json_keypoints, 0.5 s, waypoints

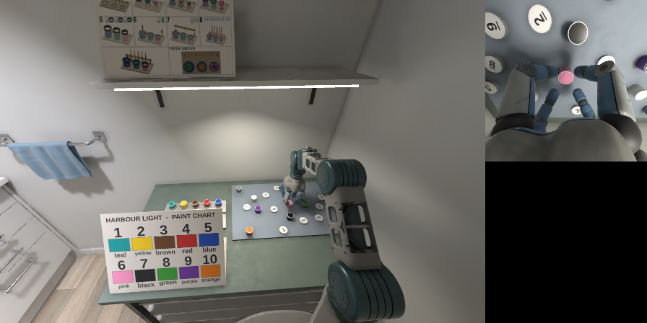R 647 -102 867, 0 0 -100, 67 75 0, 47, tips 0 -33 158, 33 0 157, 0 33 158, -33 0 158. Base. Camera 28 161 1565, 81 -1 -59, -2 -100 0
{"arm": {"points": [646.7, -102.3, 986.6, 624.4, -127.0, 866.6, 669.0, -77.0, 866.7], "thumb": [0.0, -32.9, 157.5], "index": [32.9, 0.0, 157.2], "middle": [0.0, 33.0, 157.8], "ring": [-33.1, 0.0, 157.7]}, "base": [0.0, 0.0, 0.000]}

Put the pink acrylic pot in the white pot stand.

{"arm": {"points": [646.9, -102.3, 970.9, 627.2, -124.4, 850.9, 666.7, -80.2, 850.9], "thumb": [0.0, -31.7, 157.4], "index": [31.7, 0.0, 157.1], "middle": [0.0, 30.8, 156.7], "ring": [-30.9, 0.0, 156.6]}}
